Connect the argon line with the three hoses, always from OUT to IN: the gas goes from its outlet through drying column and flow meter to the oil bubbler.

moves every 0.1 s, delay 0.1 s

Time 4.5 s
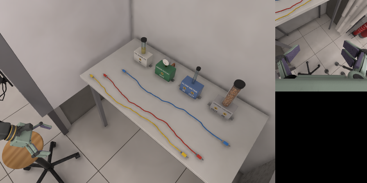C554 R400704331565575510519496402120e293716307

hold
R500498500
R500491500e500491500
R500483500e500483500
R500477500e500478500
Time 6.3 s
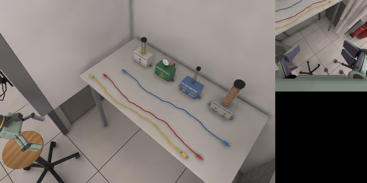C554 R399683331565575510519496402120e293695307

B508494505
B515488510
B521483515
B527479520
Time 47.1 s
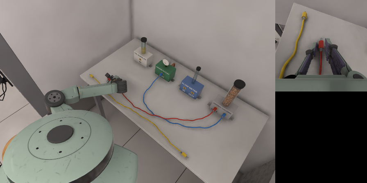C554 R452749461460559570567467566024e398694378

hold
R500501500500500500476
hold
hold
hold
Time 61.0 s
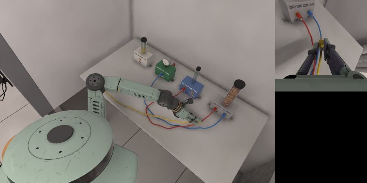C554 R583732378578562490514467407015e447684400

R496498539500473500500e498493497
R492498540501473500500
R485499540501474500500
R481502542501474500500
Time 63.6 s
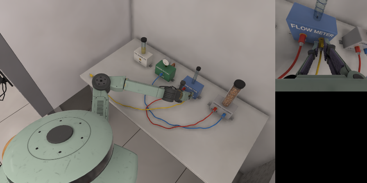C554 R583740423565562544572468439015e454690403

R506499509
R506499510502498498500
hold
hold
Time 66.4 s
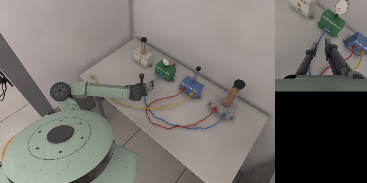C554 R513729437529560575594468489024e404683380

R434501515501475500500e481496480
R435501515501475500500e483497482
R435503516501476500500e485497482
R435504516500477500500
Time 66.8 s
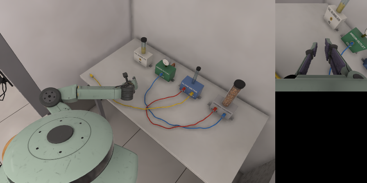C554 R485729443501558581592467522024e396682371

R436504516500478500500
R438505515501480500500
R438507515501482501500e487503484
R438508516500484501500e487503483
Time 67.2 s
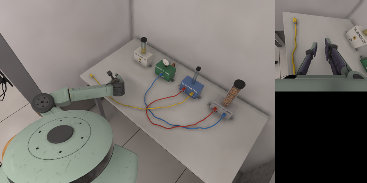C554 R457731450476558578580467549024e389684364

R443509516500488500500e487506483
R447510515501492500500e487509482
R456512513501496500500e488510483
R465513512
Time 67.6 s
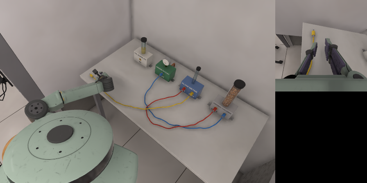C554 R432736457464558573571467562024e384688356

R477513510
R488513507
R495508503
R499502501
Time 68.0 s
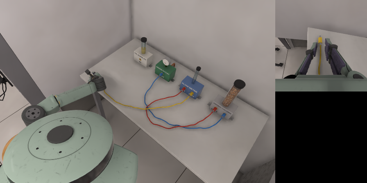C554 R423741461464558573571466562024e381692354

R500500500
hold
hold
R492508513499498500500
R486516524499496500500
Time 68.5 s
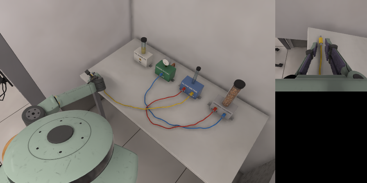C554 R422743463463558573570467563024e382693355

R490518520
R496513510500499500500
R499508505e503503506
R500506503
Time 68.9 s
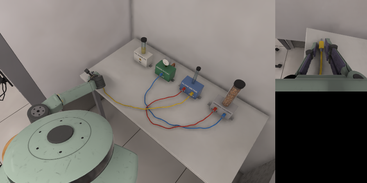C554 R419749469461558571569467565024e384696360

R500503502
hold
hold
R500501500500500500476
hold
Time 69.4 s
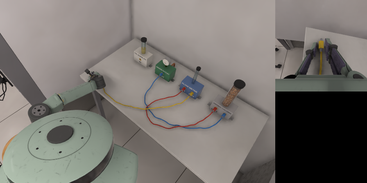C554 R419749470460558571569467565024e384697360

hold
hold
hold
hold
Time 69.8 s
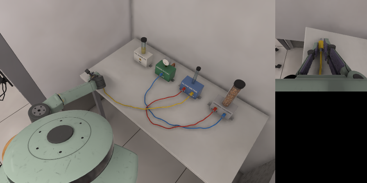C554 R419749470461558571569467565016e384697360

hold
hold
R502492502
R505483505500501500500
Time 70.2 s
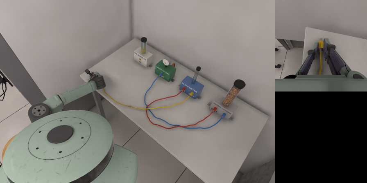C554 R419748470461558571569467565016e384696360

R515477512500505500500
R525476520500510500500
R533479526500518500500e508490509
R537484528500524500500
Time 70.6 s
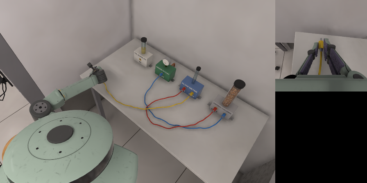C554 R429738478472558576578468553016e387692364

R537488526500527500500
R535492524500527499500
R534494521500527499500
R534495519500528499500e505498506
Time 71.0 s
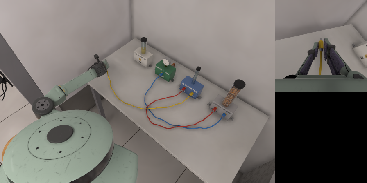C554 R445734489504559580593468519016e389692367

R535496517501528499500
R535495514501528499500
R536496510500527500500
R540496505500527500500
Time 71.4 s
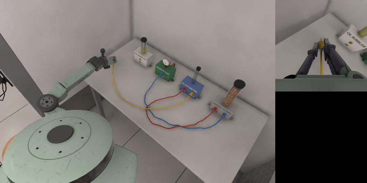C554 R461732495537559572592467480016e393694373

R543498497501527499500
R544500491501527499500
R545507490500525500500
R545515492500522500500
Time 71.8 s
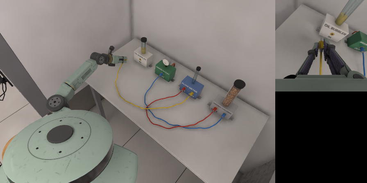C554 R480733492562559552577467445015e400708382

R538519502500513500500
R529518512500505500500
R519512515
R513506513
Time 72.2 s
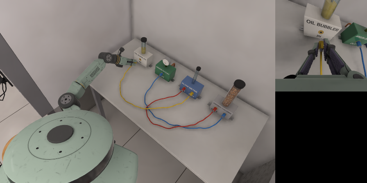C554 R494740496568559543569466436015e410714390

R506501507
R501500502
hold
R500500500
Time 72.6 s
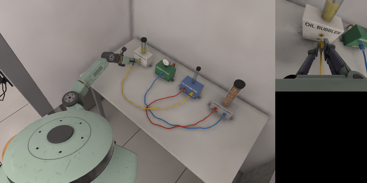C554 R495741498568559544570467437015e412714391

hold
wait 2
R502498503
R505497506
R507498508
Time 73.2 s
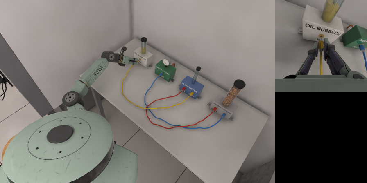C554 R496740499568559544570467437015e413714392

R508500508
R505500506
R503499503501500499500
hold
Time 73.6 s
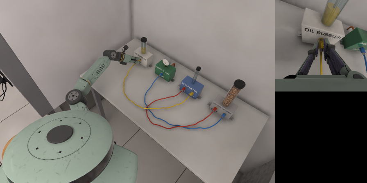C554 R498740501568559543570467436015e416713394

hold
R504499503
R507499505502499499500
R508499505503499498500
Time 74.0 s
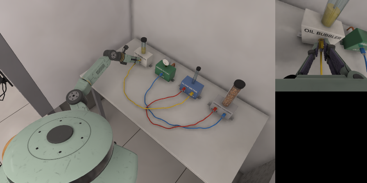C554 R499740502568559544570467437015e417713394

R509498505
R510498506502500497500
R510498506503500497500
R509499504
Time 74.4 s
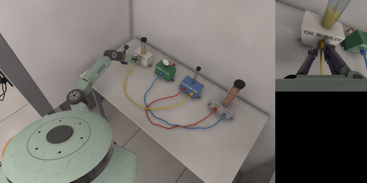C554 R499740503568557545570467436015e417714394

hold
R505499502500500499500
R502500501499500500500
R501500500499501501500
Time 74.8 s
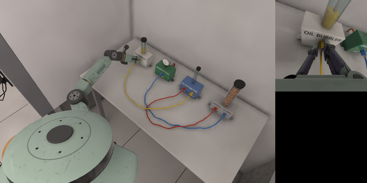C554 R499740503568558545570467437015e418714395

R500501499
hold
hold
R500500499500500500510
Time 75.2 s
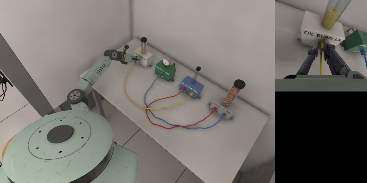C554 R499740503568558545570467436015e418714395

R500498500500501500533
R496492499
R491486496
R485478492
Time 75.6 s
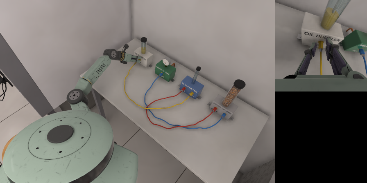C554 R497737502568558544569467436038e416712394

R481472487
R478467481
R476465476
R477467474
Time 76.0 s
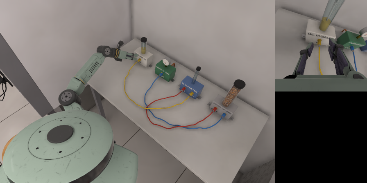C554 R488723494568558544570467436048e407706387

R481472475
R485477477
R487481480
R490487484
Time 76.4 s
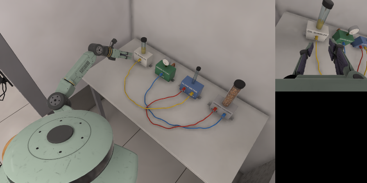C554 R481712484568558545570467436048e398701379

R493491489
R497495494
hold
hold
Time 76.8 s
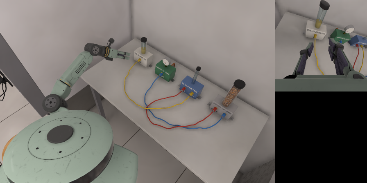C554 R479709480568558544569467436048e396700377

hold
hold
hold
hold
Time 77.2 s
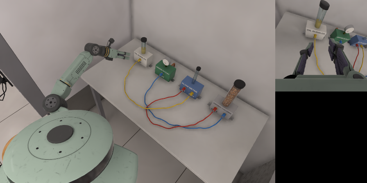C554 R479709481569558544569467436048e396700377

hold
hold
hold
hold
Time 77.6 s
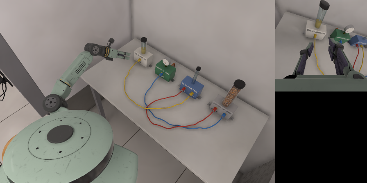C554 R479709481569558544569467436048e396700377

done
